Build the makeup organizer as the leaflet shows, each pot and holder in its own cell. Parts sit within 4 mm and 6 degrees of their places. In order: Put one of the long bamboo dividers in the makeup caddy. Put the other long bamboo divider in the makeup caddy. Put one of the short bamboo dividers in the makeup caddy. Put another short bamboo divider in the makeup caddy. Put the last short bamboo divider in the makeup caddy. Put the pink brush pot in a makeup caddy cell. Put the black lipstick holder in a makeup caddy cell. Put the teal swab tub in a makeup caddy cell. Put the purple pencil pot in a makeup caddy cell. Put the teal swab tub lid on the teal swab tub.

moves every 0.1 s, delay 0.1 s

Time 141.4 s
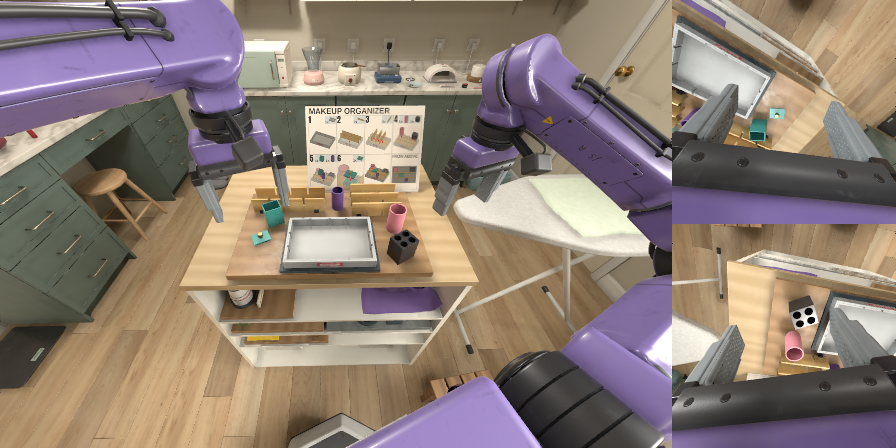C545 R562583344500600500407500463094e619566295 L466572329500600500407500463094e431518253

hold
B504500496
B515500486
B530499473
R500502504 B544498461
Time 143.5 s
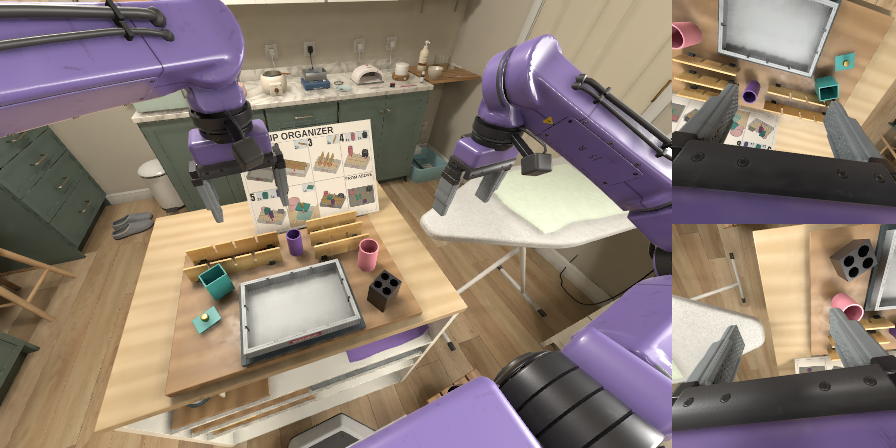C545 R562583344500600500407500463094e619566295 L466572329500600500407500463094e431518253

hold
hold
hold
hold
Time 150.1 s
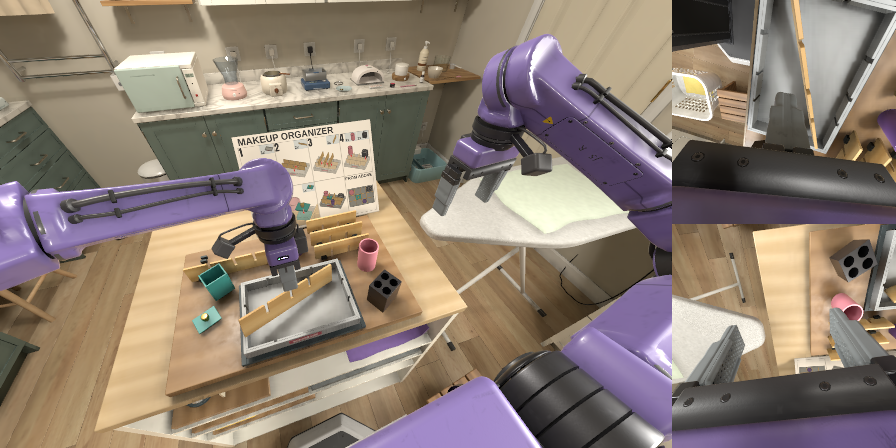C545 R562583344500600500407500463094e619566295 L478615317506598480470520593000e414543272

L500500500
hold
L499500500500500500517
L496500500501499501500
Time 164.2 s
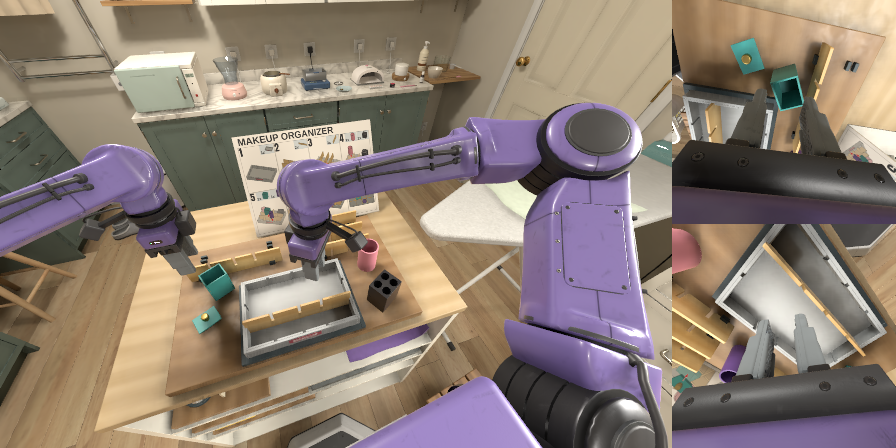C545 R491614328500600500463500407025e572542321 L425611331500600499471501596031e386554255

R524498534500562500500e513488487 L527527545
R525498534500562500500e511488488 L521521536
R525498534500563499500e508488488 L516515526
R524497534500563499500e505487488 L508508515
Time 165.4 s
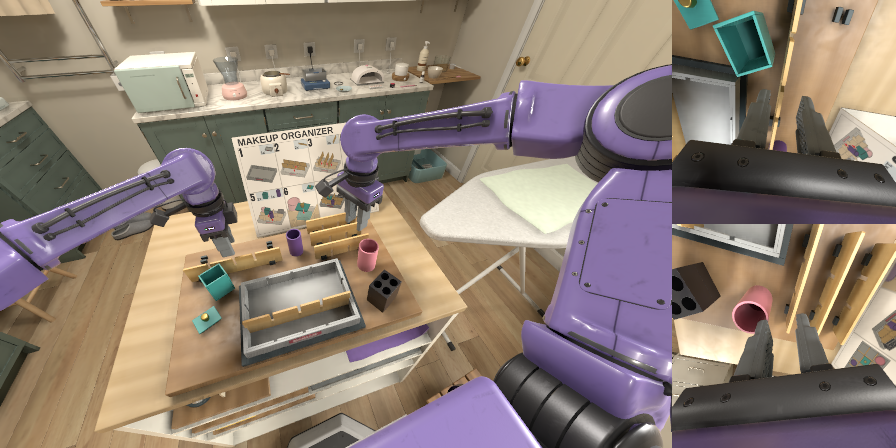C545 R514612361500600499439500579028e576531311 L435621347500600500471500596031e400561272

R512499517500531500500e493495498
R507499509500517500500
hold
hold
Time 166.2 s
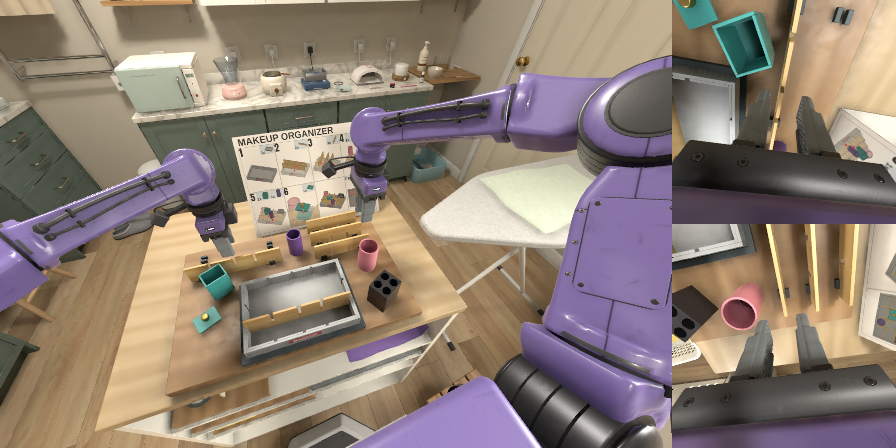C545 R518612367499600499470500595028e574529310 L435622348500600500471500596031e400561272

L500534499
L500533498e496517501
L500526499
L499515499
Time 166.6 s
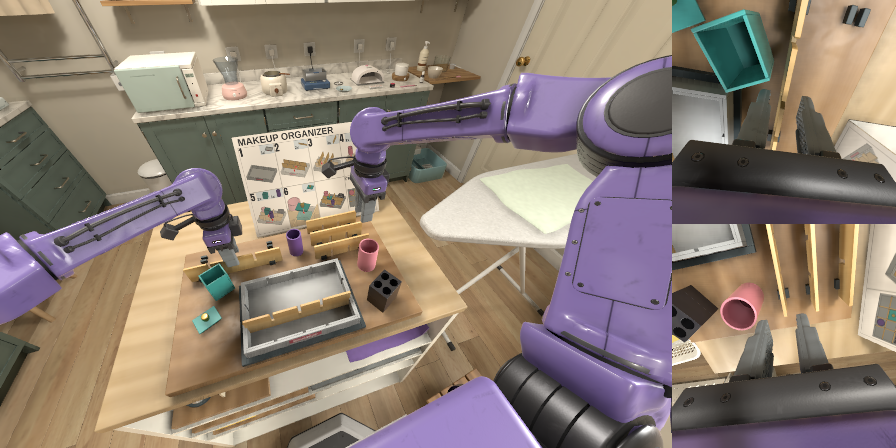C545 R518612367500600499470500595028e574529310 L435632347500600500471500596031e399565272

L500507499
hold
hold
L500500500
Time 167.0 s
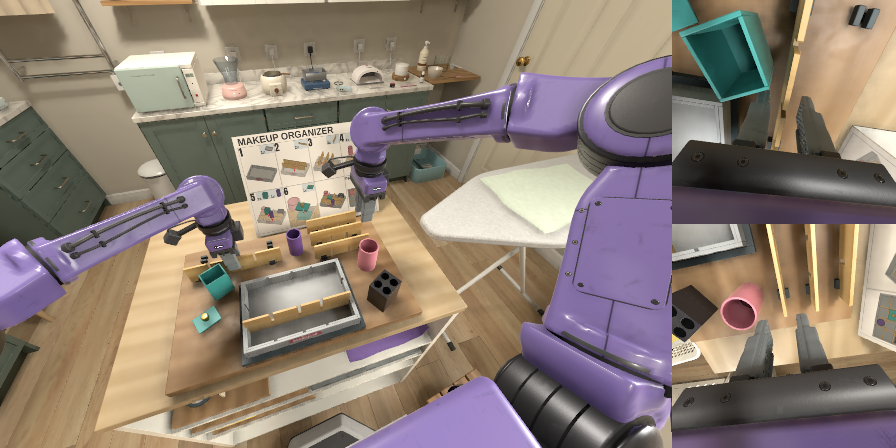C545 R518612367500600499470500595028e574529310 L435635347500600500471500596031e399567272

L500500500500500500469
hold
hold
hold
L500498500
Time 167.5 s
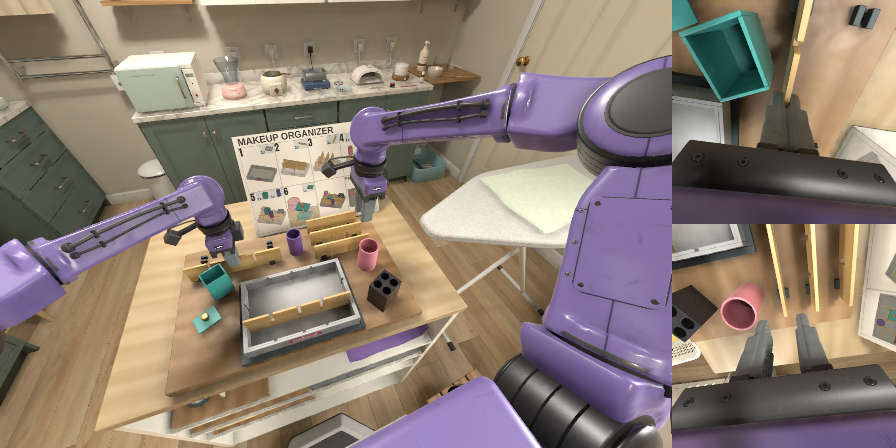C545 R518612367500600499470500595028e574529310 L435635347500600500471500596004e399567272

L500492500
L500483500
L500469500
L500456500
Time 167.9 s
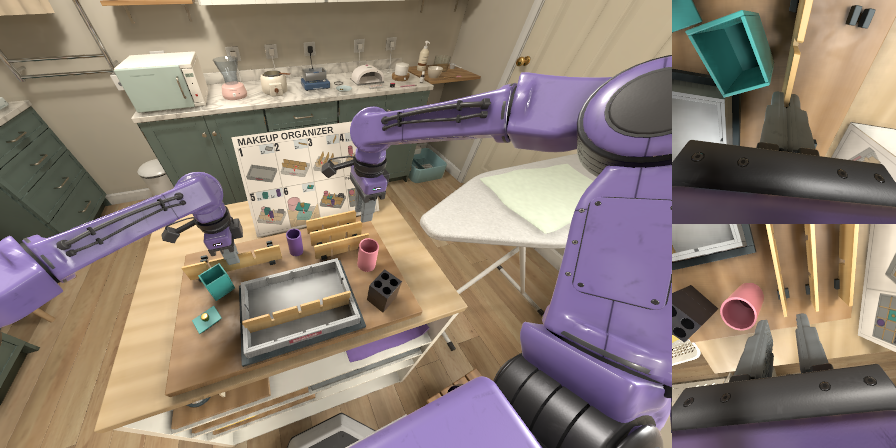C545 R518612367500600499470500595028e574529310 L435632347500600500471500596004e399566272

L502445499e504476496
L506440497e506474495
L517441492499500499500e510473497
L528449487497500499500e515474500
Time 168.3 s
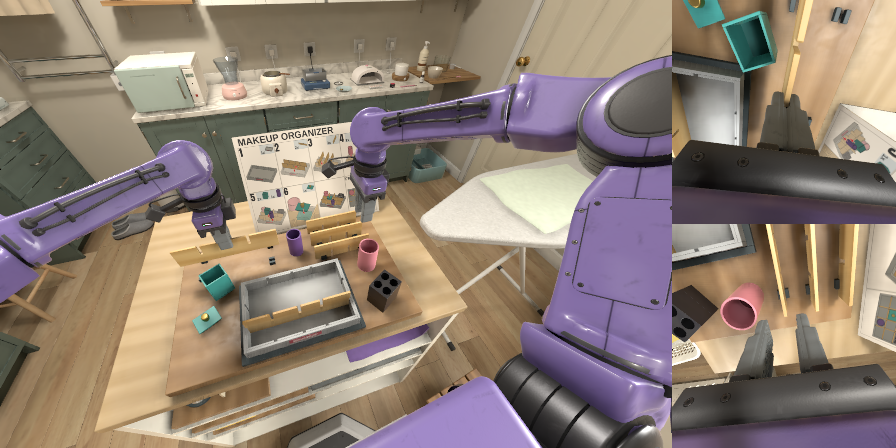C545 R518612367500600499470500595028e574529310 L436615347500600500471500596004e400559271

L541470481494500498500
L550493477492500498500
L555514474491500498500
L556524474491500497500
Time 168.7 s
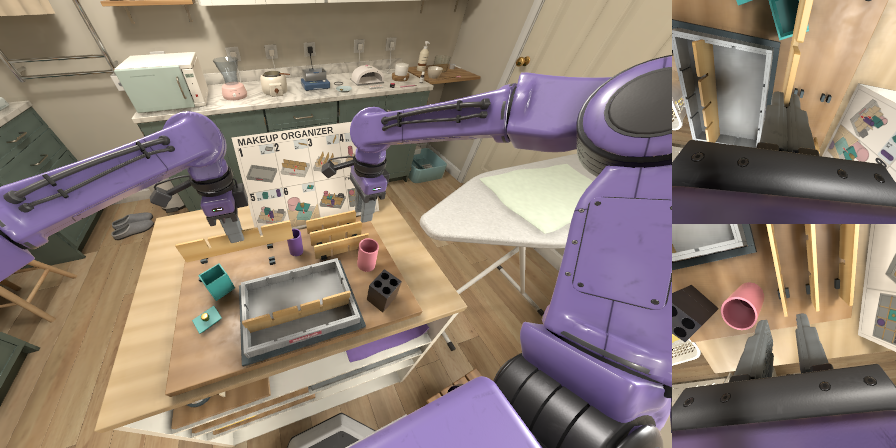C545 R518612367500600499470500595028e573529310 L449606341502600494471506595004e405552271

L555528473491500497500e518508514
L554530473491500497500e518512515
L549530476492500497500
L541530480494500498500
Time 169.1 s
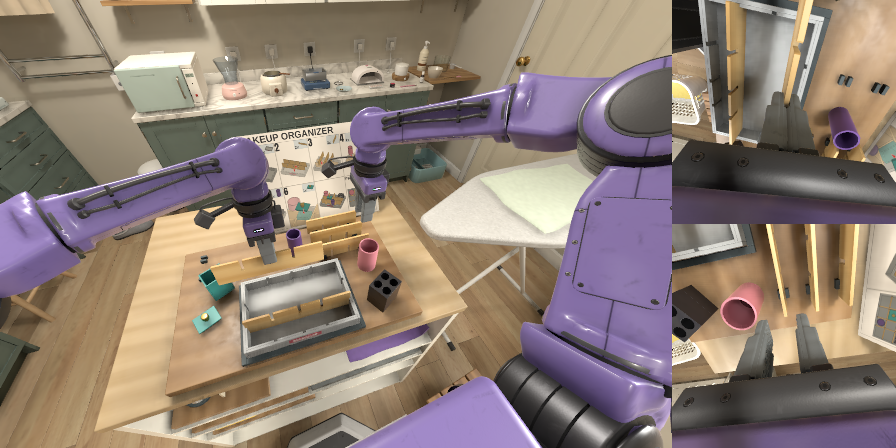C545 R518612367500600499470500595028e574529310 L465613333504599485471515594004e411553275

L529526487
L517521492
L508513496
hold
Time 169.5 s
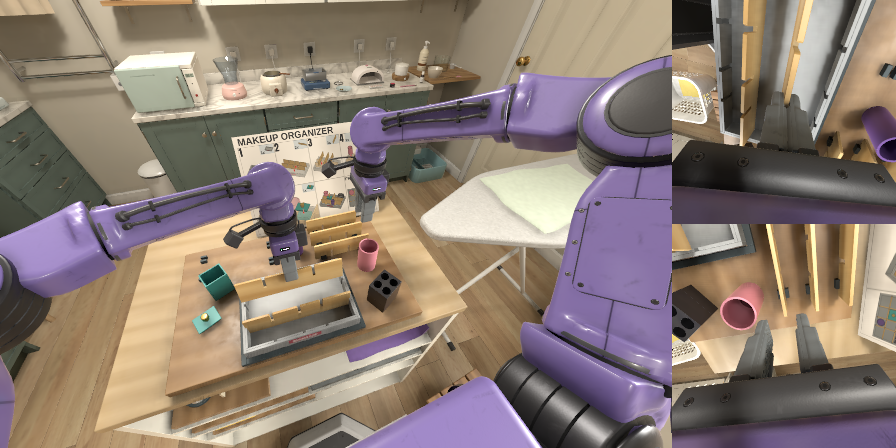C545 R518612367500600499470500595028e573529310 L476623328506598480471521593004e415556279

L500502499
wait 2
L499501500
L499504500
L499506500
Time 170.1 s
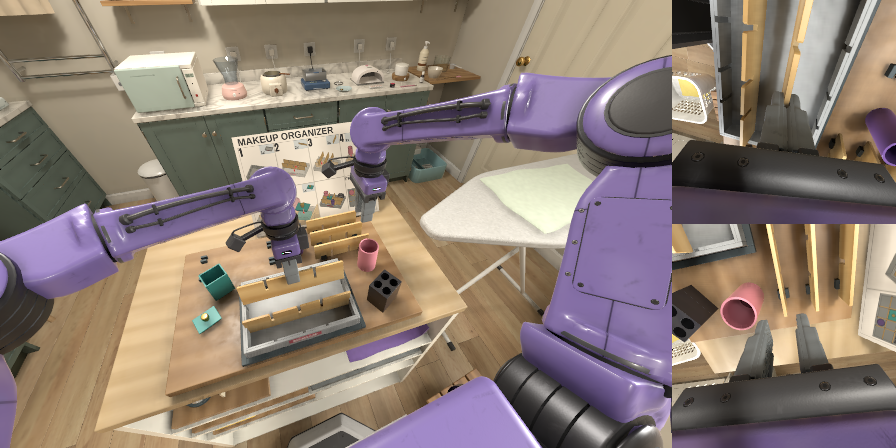C545 R518612367500600499470500595028e574529310 L477624327506598480471521594004e415557279

L499507500
L499506502
L499504503501500500500
L500502501505500501500
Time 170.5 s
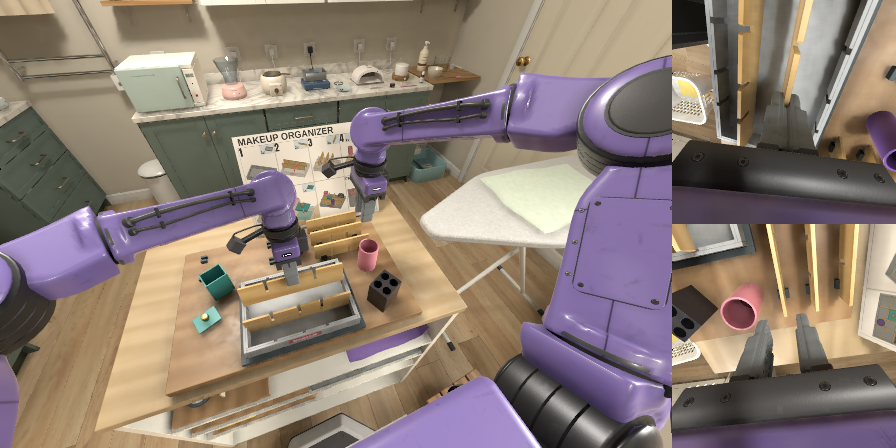C545 R518612367500600499470500595028e574529310 L476626328506598480471521594004e415558279

L500502498510500503500e492495495
L501504496514500504500
L501506495515500504500
L501511496512500503500
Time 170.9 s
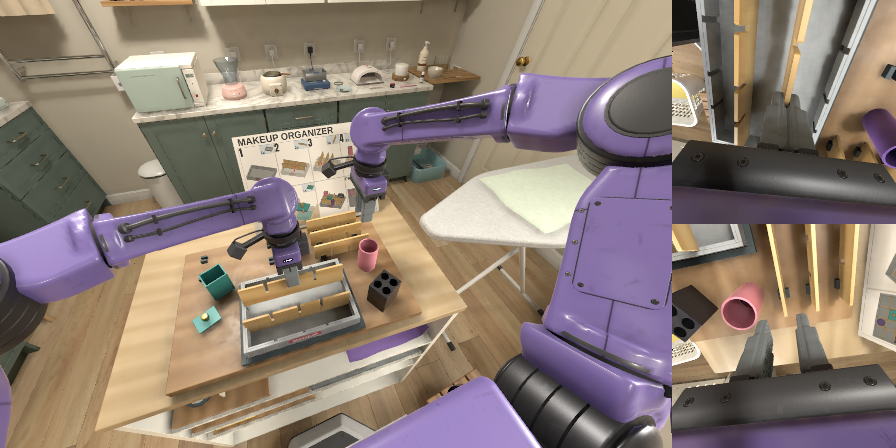C545 R518612367499600499470500595028e573529310 L476627328504599486471514595004e413557278

L501515497508500502500
L500516498
L500514499
L500509500
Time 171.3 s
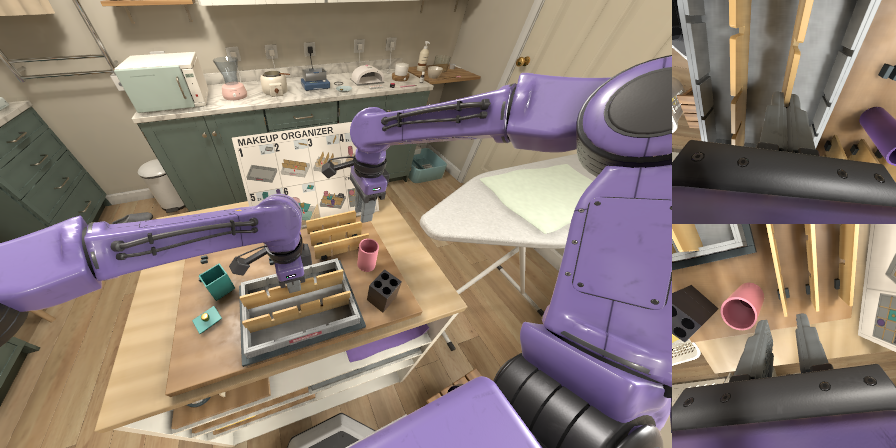C545 R518612367500600499470500595028e574529310 L477632326500600500470500596004e412556277

hold
hold
hold
R500500500 L500500500500500500518
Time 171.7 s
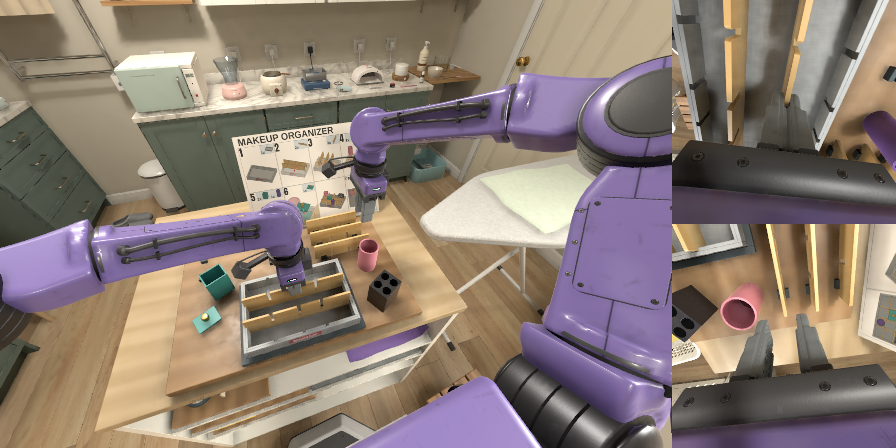C545 R518612367500600499470500595028e574529310 L477634326500600500470500596004e412557277

L500499500
L499493500
L498484500e498495497
R500500500 L493471500e493489492
